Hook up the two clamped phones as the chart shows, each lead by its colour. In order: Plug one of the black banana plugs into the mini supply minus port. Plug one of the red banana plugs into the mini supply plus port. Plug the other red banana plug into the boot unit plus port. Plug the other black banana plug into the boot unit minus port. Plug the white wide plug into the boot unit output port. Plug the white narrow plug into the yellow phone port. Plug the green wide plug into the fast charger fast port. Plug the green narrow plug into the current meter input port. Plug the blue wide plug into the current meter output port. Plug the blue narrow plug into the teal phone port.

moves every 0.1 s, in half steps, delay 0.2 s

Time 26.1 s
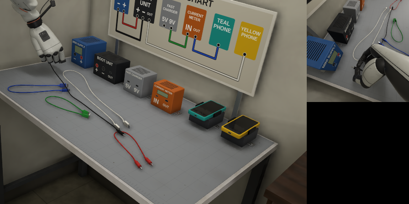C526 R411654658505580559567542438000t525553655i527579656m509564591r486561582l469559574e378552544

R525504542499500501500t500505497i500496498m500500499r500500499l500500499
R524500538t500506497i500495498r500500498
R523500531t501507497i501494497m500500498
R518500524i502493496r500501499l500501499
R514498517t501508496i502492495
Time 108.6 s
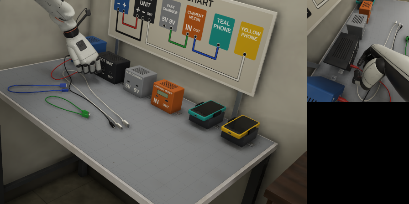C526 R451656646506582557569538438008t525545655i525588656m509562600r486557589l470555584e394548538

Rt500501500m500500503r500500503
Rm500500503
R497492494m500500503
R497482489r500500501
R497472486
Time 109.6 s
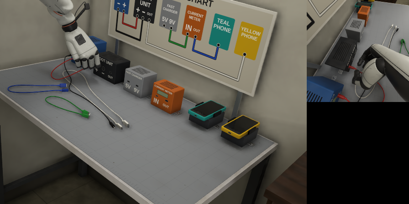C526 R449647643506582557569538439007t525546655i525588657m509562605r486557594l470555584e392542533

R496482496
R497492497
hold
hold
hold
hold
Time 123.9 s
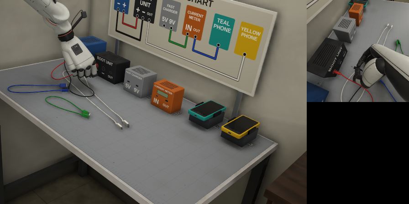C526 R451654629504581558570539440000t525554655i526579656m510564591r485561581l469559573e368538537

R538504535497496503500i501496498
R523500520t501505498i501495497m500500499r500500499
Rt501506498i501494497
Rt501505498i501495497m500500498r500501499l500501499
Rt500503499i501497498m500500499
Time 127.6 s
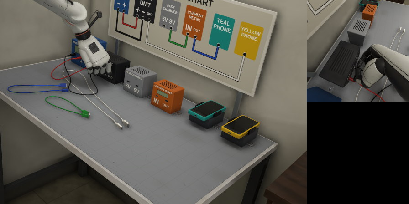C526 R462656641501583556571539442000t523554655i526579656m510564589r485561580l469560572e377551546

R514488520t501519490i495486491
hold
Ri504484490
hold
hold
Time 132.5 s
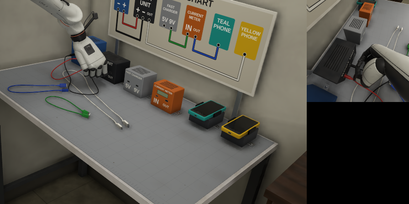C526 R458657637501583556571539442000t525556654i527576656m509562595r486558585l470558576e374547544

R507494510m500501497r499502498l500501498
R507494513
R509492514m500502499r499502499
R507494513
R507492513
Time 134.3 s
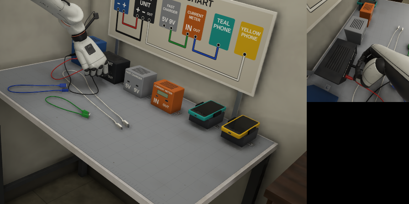C526 R459657638501583556571539442000t525556654i527577657m509564589r485561580l469560572e375547544

Rt501504496i501495495m500498507r500500504l502497503
Rt500494500i498506499m500497511r500497512l501497509
Rt499490502i496510500m500500509r500498508l501498507
Rt499490502i497510501m500500509l500499504
Rt500495501i499505501m500499505r500500503l500500502
Rm499500503l500500503
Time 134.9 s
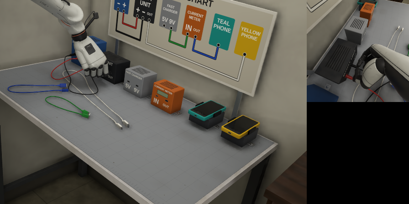C526 R459656639501583556571539442003t525549655i525585656m509562601r486558590l470556580e375547544

Ri500499500r500500503
Rr500499502l501500502
Rt500501500l501500502
R499492493
R497482489
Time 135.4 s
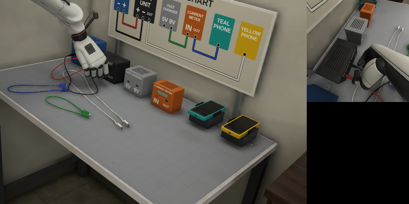C526 R459656638501583556572539442007t525546655i525587657m509562605r486557594l470556584e375547544

R497472486
R494466486
R491460489
R489458492
R489462494
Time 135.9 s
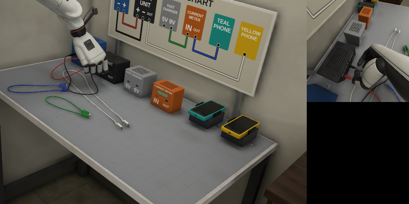C526 R458649636501583556572539442007t525546655i525587657m509562605r486557594l470556585e372543541

R492472494
R493484496
R497492497
hold
hold
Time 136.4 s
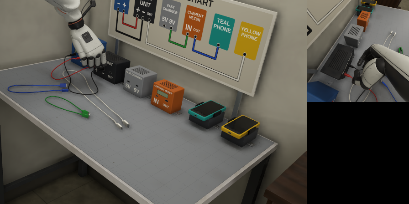C526 R456643635501583556572539442007t525546655i525587657m509562605r486557594l470556585e370540538

hold
hold
R469494523t500501499i500498499
R439492550t500505498i501495498m500500498r500500498l500500498
R425492561t500501499i500498499m500500501r500500499l500500499
R429494557t500505498i500495498m500500498r500500497l501500498
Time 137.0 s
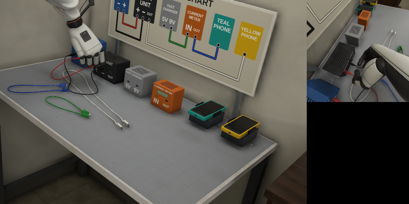C526 R449642641501583556572539442004t525548654i525586656m509562604r486557593l470556584e368540541

R434498558500498497500t500499500i500499500m500500501r500500501l501500501
R439502558499498496500t500503499i500496499m500501498r500501498l501500499
R442508561497498492500t500497502i500502502m500501502r500500502l500500502
R445512561496496490500l500500501
R449516560496496490500
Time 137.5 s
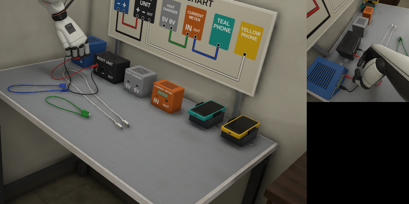C526 R432643657504584555573535442000t525551653i526583656m509562603r486557592l470556583e361545550

R456518552499498490500m500500501
R465522538499498493500
R473522527
R484516516
R492510506
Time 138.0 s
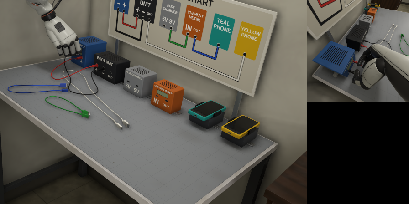C526 R422649670509585551577527442004t525548655i526585657m509562605r486557594l470556584e357555560

R496502499
R497500497
R499498499501500499500
R500498497
hold
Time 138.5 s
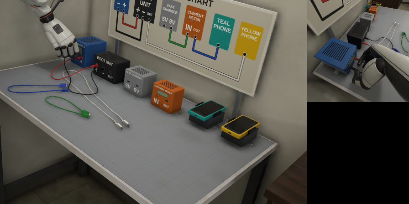C526 R421651672509585552577527442004t525548655i526585657m509562605r486557594l470556584e356556561

hold
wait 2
R497508500
R494520503
R496524504
R497518503
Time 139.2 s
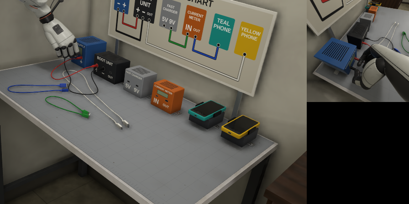C526 R421652672509585552577527442004t525548655i526585657m509562605r486557594l470556584e356556561

R497514500i499501500
R497512497
Ri499503501
hold
Ri499504502
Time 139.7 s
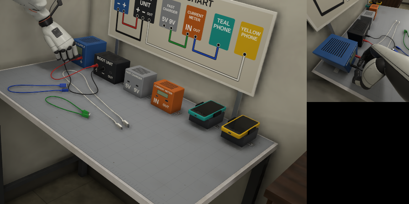C526 R420656673510585552577527442003t525548655i526583656m509562605r486557594l470556584e356558563

hold
Rt499503500i499500502
R501504496t500506500i500497501
R501502496i500496501
Rt500504500i500495500
Rt500504500i500501500
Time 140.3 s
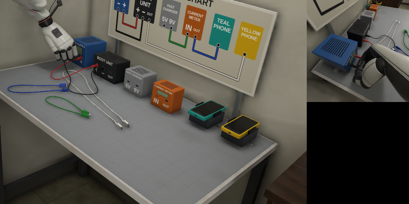C526 R420656673510585552577526442000t524552655i526580657m509562605r486557594l470556584e356559563

R500500500t500504500
R503500503t500500499
R506500503t501504497i501492497m500500498r500500498l500500499
R507500504t502511493i503486493m500499495r500500496l501500496
R507500504t503516491i504482490r500500496
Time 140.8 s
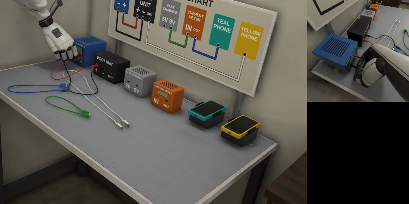C526 R420656673510585552577527442000t524555654i526579657m509562605r486557593l470556584e356559563

R507498507m500500495r500500496l501501496
Rm500500495r500500496l501501496
R506498506t503517492m500500496r500501496
Rm500500496r500501496l500501497
Rm500500496r500501496l500501497
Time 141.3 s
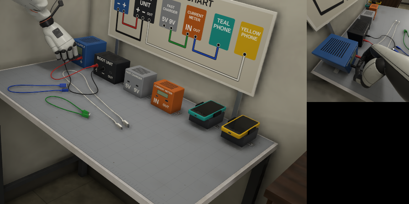C526 R420656673510585551576527441000t524556654i526578657m509561597r486557587l470557578e357560563

Rt503517491i504482489m500500496r500501496l500501497
Rm500501496l500501497
Rr499502498
Rm500502498r499502498l500501498
Rt503516491l500501499
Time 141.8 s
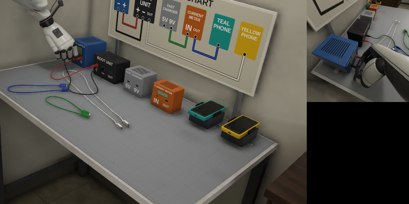C526 R420656673510585551576527441000t524556654i526578657m509562590r486558581l469558573e357560563

R503498500t502511494i503488492m500500503r500500502l501499502
R500496497t501501498i501498497m500499506r500499506l501499505
Rt500494500i499505499m500498512r500498511l502496508
Rt500493501i499506500m500499507l501497509
Rt500493501i499506500r500499507l500499506
Rt500497501i499506501m499500503r500500503l500500503
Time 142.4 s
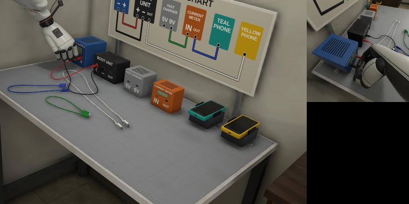C526 R420656673510585552577527442000t524553654i526580656m509561599r486558589l470556580e357559563

R501500496t500500501i499506501m499499505r500500502
Rt500501500i499506502m500500503
Rm500501503
R503498494
R503484489i499505502
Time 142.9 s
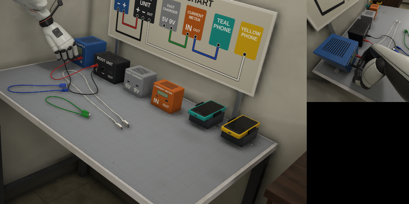C526 R420656674509585552577527442001t525549655i526583655m509561604r486557594l470555584e356559563

R501466479
R497446472
R491440472i500498500
R490448476
R493464482
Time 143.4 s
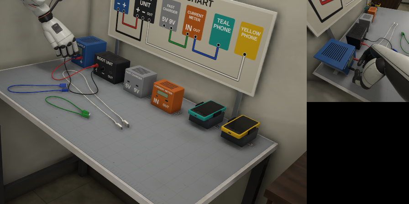C526 R420646669509585553577527442004t525549655i525587657m509562606r486557594l470555584e355551557

R496480490
hold
hold
hold
R517500460496514499500t500497500i500501499
R534502424490528499500
